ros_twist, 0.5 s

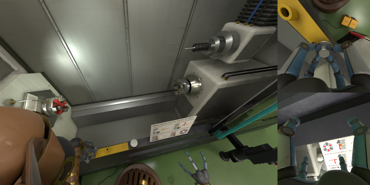R 378 -412 286, 87 35 -34, 8 58 81, 195, tips 0 -110 179, 110 0 179, 0 109 179, -109 0 179. L 185 484 357, 0 0 -100, -84 -55 0, 29, tips 0 27 176, 25 1 178, 0 -22 177, -24 1 178. Base. Head 14 46. Camera 109 20 1334, 68 17 -72, 24 -97 0

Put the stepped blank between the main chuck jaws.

right_twist: {linear: {x: 0.001, y: 0.001, z: 0.000}, angular: {x: 0.00, y: 0.00, z: 0.00}}
right_gripper: {position: 0.195}
right_thumb: {thumb_x: 0.000, thumb_y: 0.000, thumb_z: 0.000}
right_index: {index_x: 0.000, index_y: 0.000, index_z: 0.000}
right_middle: {middle_x: 0.000, middle_y: 0.000, middle_z: 0.000}
right_ring: {ring_x: 0.000, ring_y: 0.000, ring_z: 0.000}
left_twist: {linear: {x: 0.023, y: 0.024, z: 0.137}, angular: {x: 0.18, y: -0.12, z: 0.05}}
left_gripper: {position: 0.015}
left_thumb: {thumb_x: 0.000, thumb_y: 0.000, thumb_z: 0.000}
left_index: {index_x: 0.000, index_y: 0.000, index_z: 0.000}
left_middle: {middle_x: 0.000, middle_y: 0.000, middle_z: 0.000}
left_ring: {ring_x: 0.000, ring_y: 0.000, ring_z: 0.000}
cmd_vel: {linear: {x: 0.000, y: 0.000}, angular: {z: 0.000}}
head: {pan: 0.00, tilt: 0.00}
